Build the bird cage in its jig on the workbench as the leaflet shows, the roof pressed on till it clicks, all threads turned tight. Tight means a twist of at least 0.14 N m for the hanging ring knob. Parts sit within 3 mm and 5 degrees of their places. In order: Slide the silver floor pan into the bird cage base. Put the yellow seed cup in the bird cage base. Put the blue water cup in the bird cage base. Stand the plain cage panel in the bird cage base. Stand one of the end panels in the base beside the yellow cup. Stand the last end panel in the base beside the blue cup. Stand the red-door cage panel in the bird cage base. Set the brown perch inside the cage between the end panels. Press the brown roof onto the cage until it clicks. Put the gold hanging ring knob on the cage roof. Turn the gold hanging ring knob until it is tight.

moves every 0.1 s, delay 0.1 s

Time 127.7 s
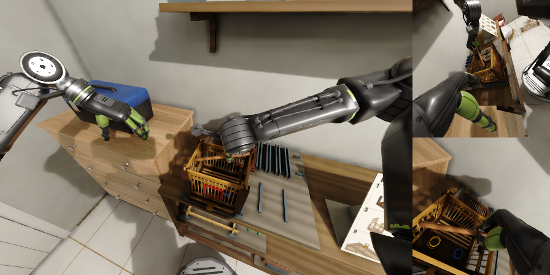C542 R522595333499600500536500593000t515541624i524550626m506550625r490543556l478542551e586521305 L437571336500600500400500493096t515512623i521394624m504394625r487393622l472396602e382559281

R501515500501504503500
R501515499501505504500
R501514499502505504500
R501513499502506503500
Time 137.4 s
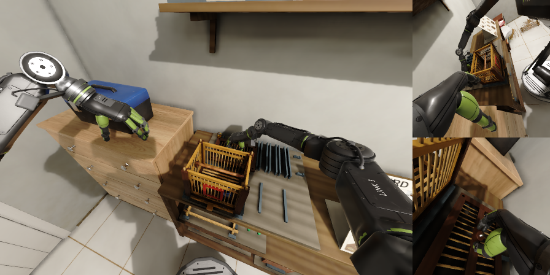C542 R541640385500600501414499551029t515525624i523569625m506570625r490540566l478539560e591569308 L437571336500600499400500493096t515512623i521394624m504394625r487393622l472396602e382559280

Rt500504500i500495500
Ri500495500m500496500
Rt500499500i500495500m500496500
Ri500495500m500496501
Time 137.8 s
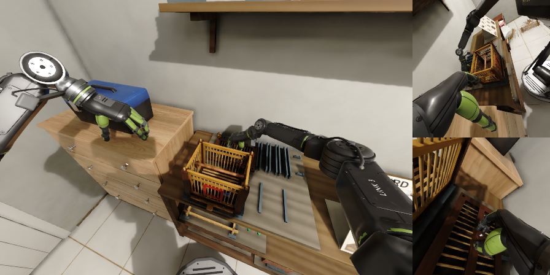C542 R541640385500600501414499551021t515528624i523563625m506566625r490540566l478539560e591569308 L437571336500600499400500493096t515512623i521394624m504394625r487393622l472396602e382559280

Ri501500500m500496501
Rm500495500
Ri500501500m500494500
Rt500501500i499499500m500499500
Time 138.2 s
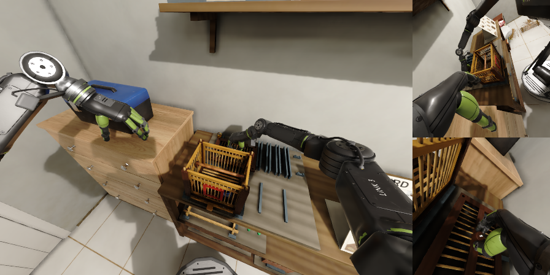C542 R541640385500600501414499551020t515526624i524562626m506561626r490540566l478539560e591569308 L437571336500600499400500493096t515512623i521394624m504394625r487393622l472396602e382559280

Rt501506499i499496499m500498498r500500499
Rt501508499i499496499m500498498r500500497l501500497
Rm500497498
Rt500507499i500496499m500496499r500500497
Rt500508497i500495498m500495498r500500497l501500497
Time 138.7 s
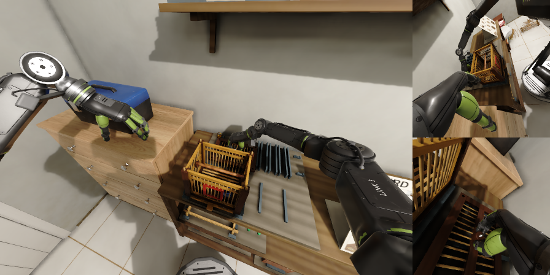C542 R541640385500600501414499551017t515528625i524561625m506560625r490540563l479539557e591569308 L437571336500600499400500493096t515512623i521394624m504394625r487393622l472396602e382559280

Rt501509497i499495498
Rt501511497i499494498m500494498r500500497
R500497499r500500497l500500498
R500488498t501512498
R500477498i499494499r499501498l500501498
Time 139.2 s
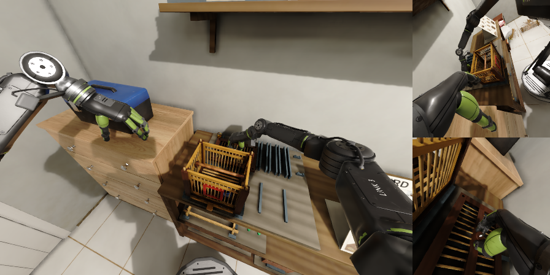C542 R541639385500600501414500551016t515528624i524560625m506560625r491540559l479539554e592568308 L437571336500600499400500493096t515512623i521394624m504394625r487393622l472396602e382559280

R499465498499500500500t501513497i499493498m499493497
R498458498496500500500t501514496i498492498r499501498e500476503
R496451497494500499500t501515496m500492497r500501499l500501499
R494448496493500499500
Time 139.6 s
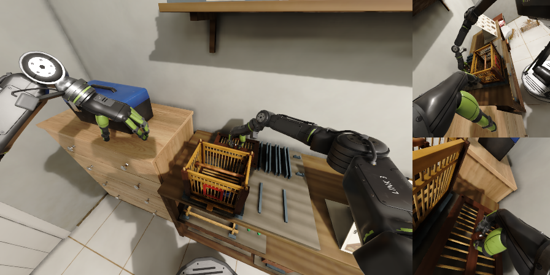C542 R540624384500600497414502551016t515529624i524560625m506559626r490541557l479540552e593558308 L437571335500600499400500493096t515512623i521394624m504394625r487393622l472396602e382559280

R494447495492500499500r500502499l500501499
R494447494492500499500e488475506
R491448488494499500500e493473503
R488453479496499500500e503476496
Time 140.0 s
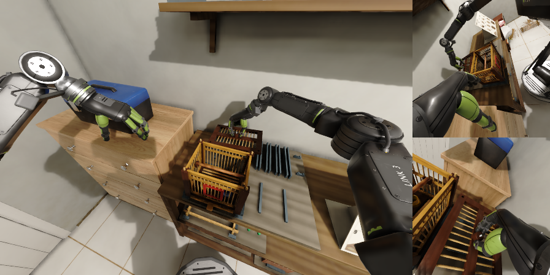C542 R538604382501599487414508550016t515529625i524560626m507560626r490542556l478541551e591550310 L437571336500600499400500493096t515512623i521394624m504394625r487393622l472396602e382559280

R485463468499500500500e515480489
R482473459502500501500e522484485
R480482454504500501500e523486483
R480487454505500501500e520489484
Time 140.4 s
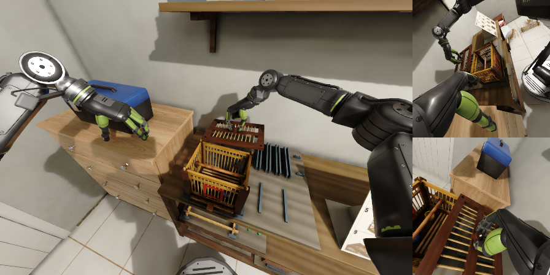C542 R530587367501599487413508549016t515529625i524560626m507560626r490543556l478541551e600539303 L437571335500600499400500493096t515512623i521394624m504394625r487393622l472396602e382559280

R480491455505500501500e516490486
R480494458505500501500e512490488
R481496461505500501500e507490491
R482498463504500501500
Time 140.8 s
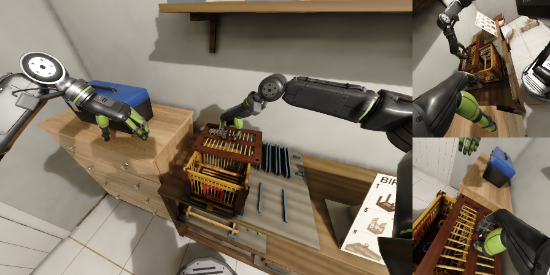C542 R522585351501600494413503550016t515529625i524560626m507560626r490543556l478541551e605536299 L437571336500600499400500493096t515512623i521394624m504394625r487393622l472396602e382559281

R484502466504500500500
R486506471503500500500
R492509482
R497512492
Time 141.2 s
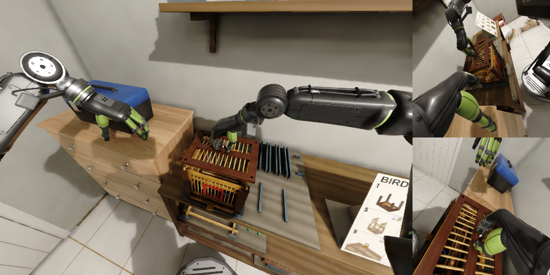C542 R514586338500600501414500550016t515529625i524560626m507559626r490543556l478541551e606533296 L437571336500600499400500493096t515512623i521394624m504394625r487393622l472396602e382559281

R500508498500500500500
hold
hold
hold
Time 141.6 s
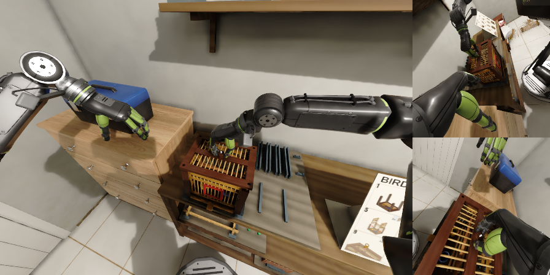C542 R514590336500600501414500550016t515529625i524560626m507559626r490543556l478541551e606534297 L437571336500600499400500493096t515512623i521394624m504394625r487393622l472396602e382559281

hold
hold
hold
R501499499
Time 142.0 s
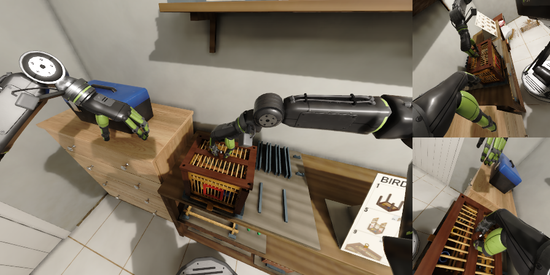C542 R514590336500600501413500550016t515529625i524560626m507559626r490543556l478541551e606534297 L437571336500600499400500493096t515512623i521394624m504394625r487393622l472396602e382559281

hold
R501500499
hold
hold
hold
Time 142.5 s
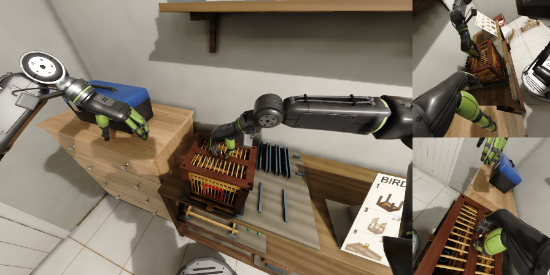C542 R514590336500600501413500550016t515529625i524560626m507559626r490543556l478541551e606534297 L437571336500600499400500493096t515512623i521394624m504394625r487393622l472396602e382559281

R500501500501501502500
R500503500
R501504500500500502500
R501503499
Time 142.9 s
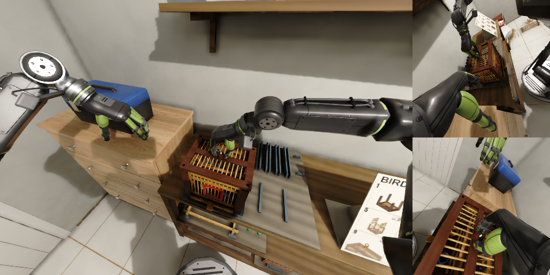C542 R514592336498600501414498551016t515529625i524560626m507559626r490543556l478541551e607536297 L437571336500600499400500493096t515512623i521394624m504394625r487393622l472396602e382559281

R500503499
R500503499
hold
hold
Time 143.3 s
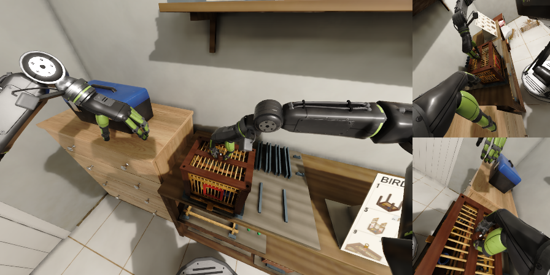C542 R514594336497600501414497551016t515529625i524560626m507559626r490543556l478541551e607537297 L437571336500600499400500493096t515512623i521394624m504394625r487393622l472396602e382559281

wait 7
R500498498
hold
hold
hold
R500502499
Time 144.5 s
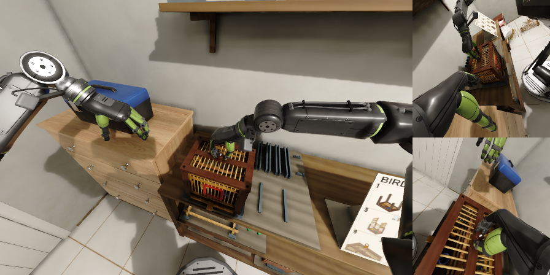C542 R513593336497600501414497551016t515529625i524560626m507559626r490543556l478541551e607537297 L437571336500600499400500493096t515512623i521394624m504394625r487393622l472396602e382559281

R500505499e497499502
R501505498
R501505498
R501507498
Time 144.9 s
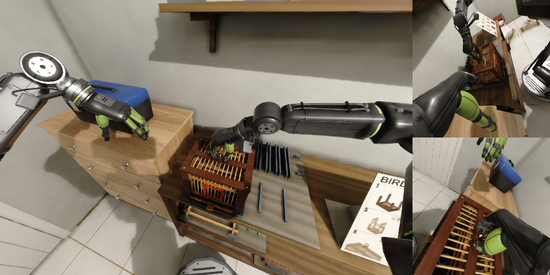C542 R513595337497600502414497551016t515528625i524560626m507559626r490543556l478541551e607536297 L437571336500600500400500493096t515512623i521394624m504394625r487393622l472396602e382559281

R501509499t502515495m499494497
R501512499
R501513498
hold
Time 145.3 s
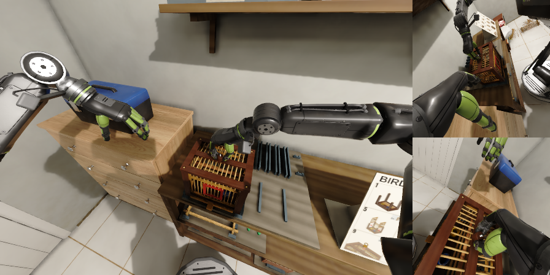C541 R513595337497600502414496551016t515528624i524559625m506559625r490543556l478541551e606537298 L437571336500600500400500493096t515512623i521394624m504394625r487393622l472396602e382559282

R501513499
hold
hold
R501508499
R501504498
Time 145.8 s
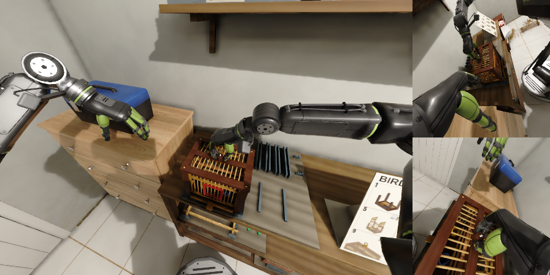C541 R513595337498600502414497551016t514528624i523559625m506559625r490543556l478541551e606537299 L437571336500600500400500493096t515512623i521394624m504394625r487393622l472396602e382559282

R501500498
R501497498
R501495498
R501494498
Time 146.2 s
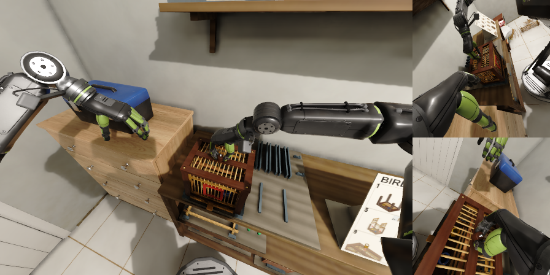C542 R513595336498600501414498551016t515528624i524559626m506559625r490543556l478541551e607537297 L437571336500600499400500493096t515512623i521394624m504394625r487393622l472396602e382559281

Rt501515497m500493497
R500495499
hold
hold
hold
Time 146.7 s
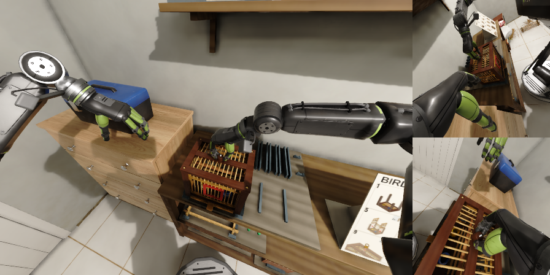C542 R513594336497600501414497551016t515529625i524560626m506560626r490543556l478541551e607536297 L437571336500600499400500493096t515512623i521394624m504394625r487393622l472396602e382559281

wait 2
R500497499t501507498i499496498m500496498
Rt500501500i500500501m500500501
Rt500498500i500502500m500502500
Rt500496500i500504500m500505500
Rt500491499i500513499m500513499r500499502l500499501
Rt500490499m500512499r500499504l501497503
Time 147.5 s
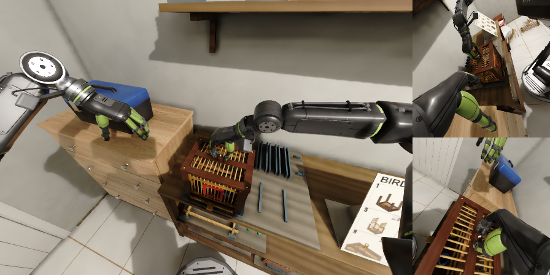C542 R513594336497600502414497551027t515523625i524565626m506566626r490542556l478541551e607536297 L437571336500600500400500493096t515512623i521394624m504394625r487393622l472396602e382559281

Rt500496500l500498505
Rr500499506
R501500498t500502500l500500502
Rr500499505l501500502
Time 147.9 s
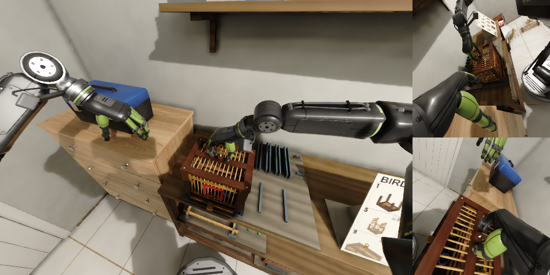C542 R513594336497600501414497551040t515519625i524574625m506574625r490541562l478539556e607536297 L437571336500600499400500493096t515512623i521394624m504394625r487393622l472396602e382559281

Rt500501500i500499500r500500502
Rr500500502l501500502
Rl500500502
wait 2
R501486499500501500500l500500501
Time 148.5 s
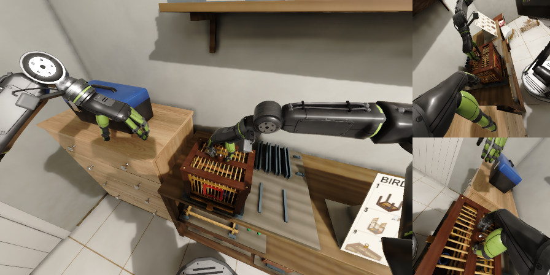C542 R513594336497600501414497551038t515520624i524573625m506574625r490541566l479539559e607536297 L437571336500600499400500493096t515512623i521394624m504394625r487393622l472396602e382559281

R504474501500503500500
R515472509500512500500e506486490
R528477518500521499500
R537484525500528499500
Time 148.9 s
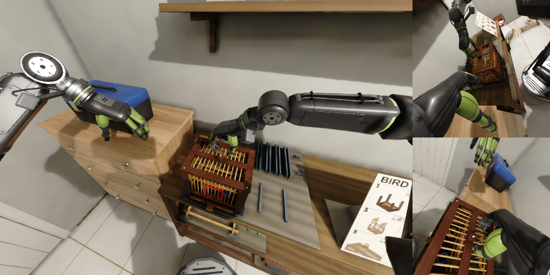C542 R518585339498600501421497561038t515520624i524573625m506574625r490541566l479539560e610532293 L437571336500600499400500493096t515512623i521394624m504394625r487393622l472396602e382559281

R540491527500531499500
R536494524500528498500
R527495518500521498500
R514497509500511499500e499495498
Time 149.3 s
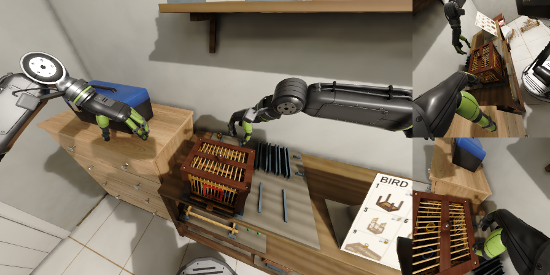C542 R532581349500600501449499586038t515520624i524573625m506574625r490541566l479539560e612531289 L437571336500600499400500493096t515512623i521394624m504394625r487393622l472396602e382559281

R504499502500504500500
hold
hold
B500500501
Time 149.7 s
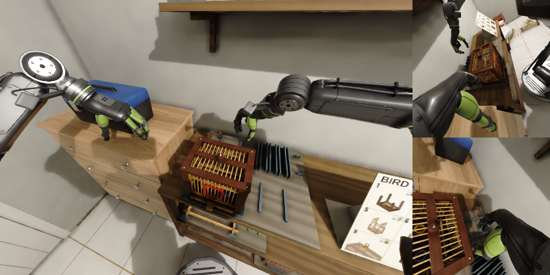C542 R536580352500600501459499591038t515520624i524573625m506574625r490541566l479539560e612529288 L437571336500600499400500493096t515512623i521394624m504394625r487393622l472396602e382559281

B500500509
B500500525
B500500543
B500500556
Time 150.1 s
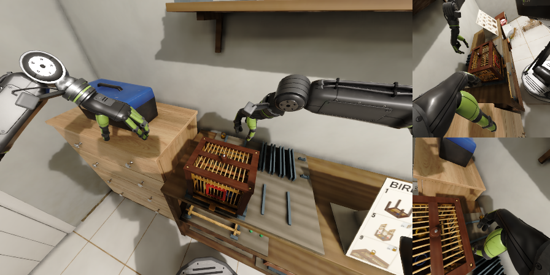C542 R536580352500600501458499591038t515520624i524573625m506574625r490541566l479539560e612529288 L437571336499600499400499493096t515512623i521394624m504394625r487393622l472396602e381559281

B500500563
B500500564
B500500562
B500500551
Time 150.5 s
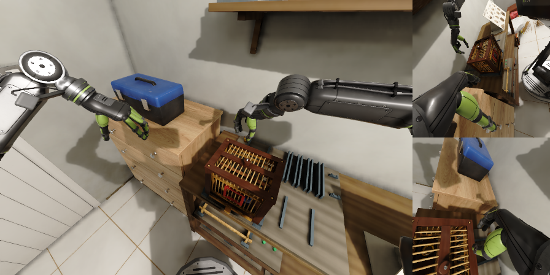C542 R536580351500600501458499591038t515520624i524573625m506574625r490541566l479539560e614529286 L437571336500600499400500493096t515512623i521394624m504394625r487393622l472396602e383559283

B500500539
B500500521
hold
hold
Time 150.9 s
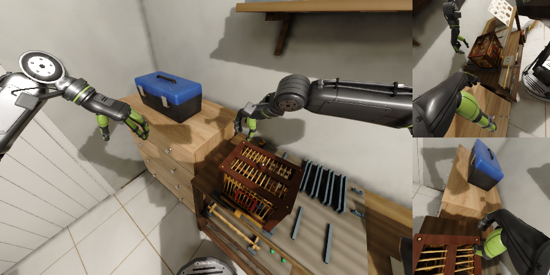C542 R536580352500600501458499591038t515520624i524573625m506574625r490541566l479539560e613529288 L437571336500600500400500493096t515512623i521394624m504394625r487393622l472396602e382559281

hold
hold
hold
R510508509500505500500
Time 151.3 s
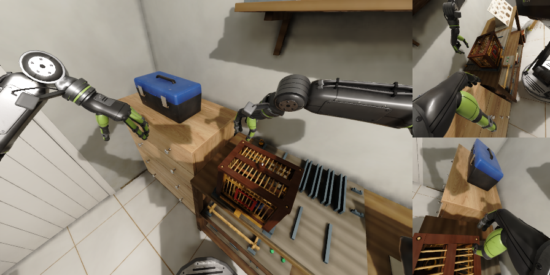C542 R536580352500600501458499591038t515520624i524573625m506574625r490541566l479539560e612529288 L437571336500600499400500493096t515512623i521394624m504394625r487393622l472396602e382559281

R520518520499511500500
R527525527499515500500
R530528530500516499500
R531529531500517499500
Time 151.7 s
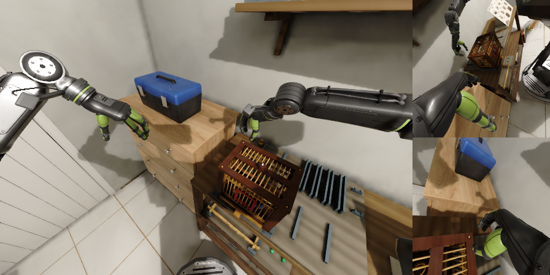C542 R545589361500600500474500597038t515520624i524573625m506574625r490541566l479539560e613532290 L437571336500600499400500493096t515512623i521394624m504394625r487393622l472396602e382559281

R530529531500517500500e493508510
R530529531500517500500e491509512
R530528531501516499500
R530529531501516499500
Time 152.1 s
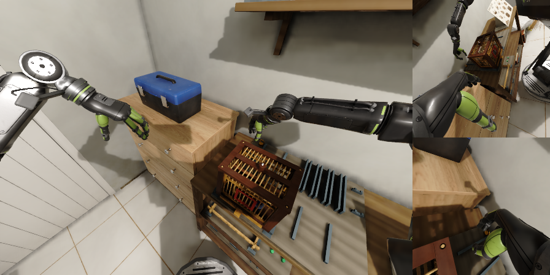C542 R558602375500600499499501600038t515520624i524573625m506574625r490541566l479539560e610537294 L437571336500600500400500493096t515512623i521394624m504394625r487393622l472396602e382559281

R530530531501516499500
R529529531501516499500
R528527530501516500500
R527526529501515500500
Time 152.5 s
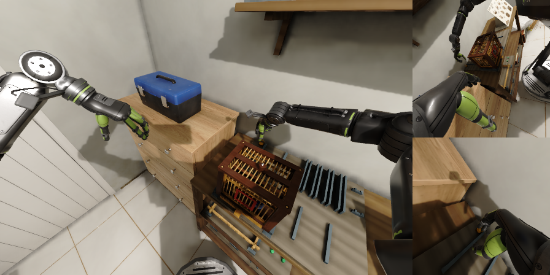C542 R573617390501600499526501597038t515520624i524573625m506574625r490541566l479539560e603546302 L437571336500600500400500493096t515512623i521394624m504394625r487393622l472396602e382559281

R526524527502514500500e477516517
R524522525502513500500
R521521522501512500500
R515522516501509500500
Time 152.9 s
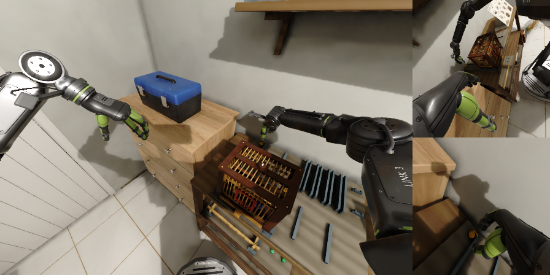C542 R584627401500600499545501590038t515520624i524573625m506574625r490541566l479539560e593554308 L437571336500600500400500493096t515512623i521394624m504394625r487393622l472396602e382559281

R509521509501506500500
R504513503
hold
hold
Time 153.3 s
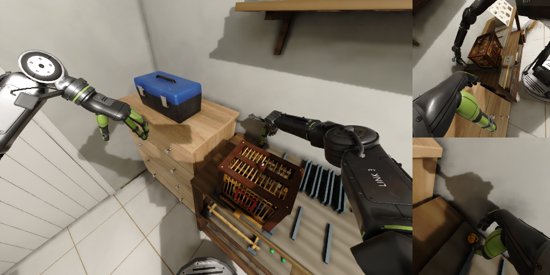C542 R586634404500600500549500587038t515520624i524573625m506574625r490541566l479539560e589559310 L437571335500600499400500493096t515512623i521394624m504394625r487393622l472396602e382559280

hold
hold
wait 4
R499498499
hold
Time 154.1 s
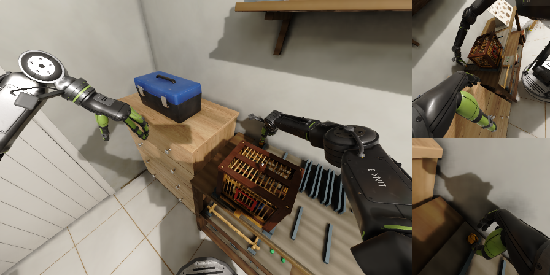C542 R586634404500600500549500587038t515520624i524573625m506574625r490541566l479539560e589559311 L437571336500600499400500493096t515512623i521394624m504394625r487393622l472396602e382559281

hold
hold
R500506498
R500514498
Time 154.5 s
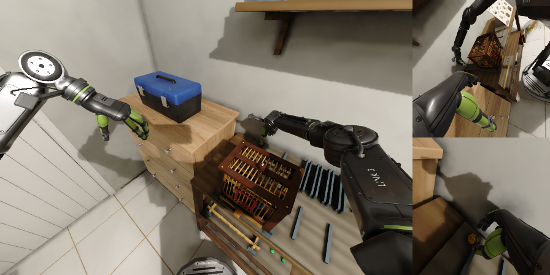C542 R586635404500600500549500587038t515520624i524573625m506574625r490541566l479539560e589560311 L437571336500600499400500493096t515512623i521394624m504394625r487393622l472396602e382559281

R500517499
R501516500
R501516499
R500516498
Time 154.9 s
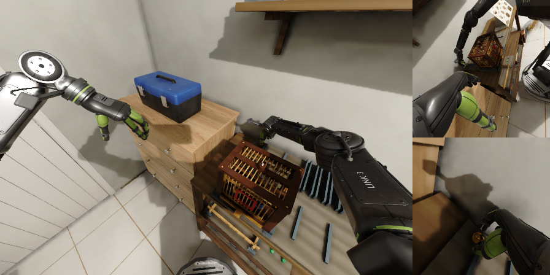C542 R586643404500600500549500587038t515520624i524573625m506574625r490541566l479539560e585566311 L437571336500600499400500493096t515512623i521394624m504394625r487393622l472396602e382559280

R500509498500500500500
hold
hold
Rt500505500i500495500m500496500
hold
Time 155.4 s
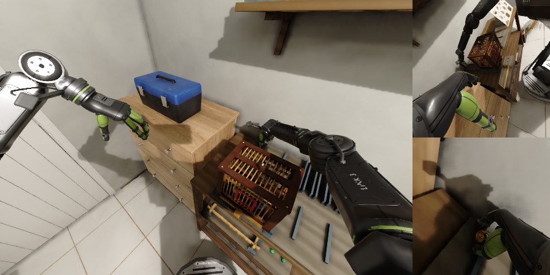C542 R586645404500600500549500587038t515520624i524573625m506574625r490541566l479539560e584568312 L437571336500600499400500493096t515512623i521394624m504394625r487393622l472396602e382559281

Rt500505500i500495500m500496501
Rt500505500i500494500m500496500
Rt500504500i500494500m500495500
Rt500505500i500494500m500495500
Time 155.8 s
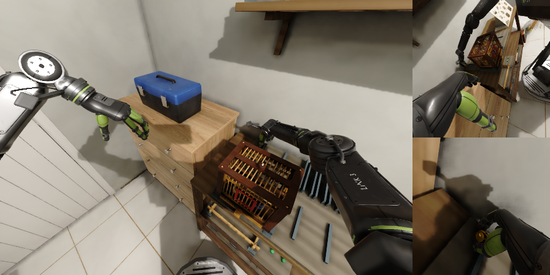C542 R586645404500600500549500587027t515526625i524567626m506569625r490541566l479539560e584568312 L437571336500600499400500493096t515512623i521394624m504394625r487393622l472396602e382559281

Rt500505500i500494500m500495500
Rt500500499i500498500m500495500
Rt500503499i499497499m500499499
Rt501509497i499495498m500497498r500500498l500501499
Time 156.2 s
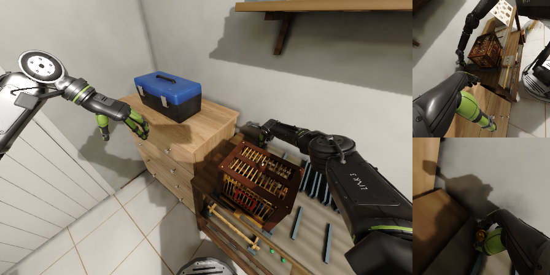C542 R586645404500600500549500587020t515528625i524563626m506564626r490541566l479539560e584568312 L437571336500600499400500493096t515512623i521394624m504394625r487393622l472396602e382559281

Rt502516496i499493498m500496498r500500497l501500497
Rt502516496i499492498m500494498l501501497
Rr500500497
Rt501513496i498492497r500500497l501500498
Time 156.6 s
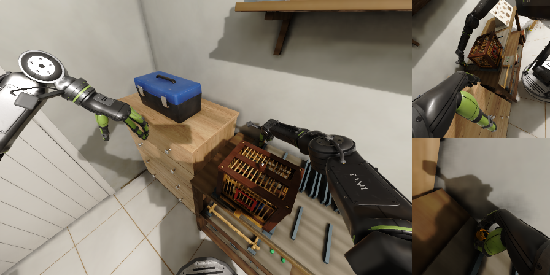C542 R586645404500600500549500587017t515530624i524562626m506564625r490540563l479539557e584568312 L437571336500600499400500493096t515512623i521394624m504394625r487393622l472396602e382559281

Rl500500498
Rr500500497l500500498
hold
R500497498r500501497l500501498
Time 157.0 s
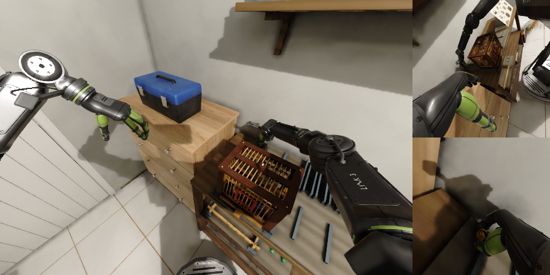C542 R586645404500600500549500587017t515530624i524562625m506564625r490540560l479540554e584568311 L437571336500600499400500493096t515512623i521394624m504394625r487393622l472396602e382559280

R500487498500499500500
R498475497500497500500
R492468492500488500500i499492498r499501498l500501498e521473494
R485467485500479500500
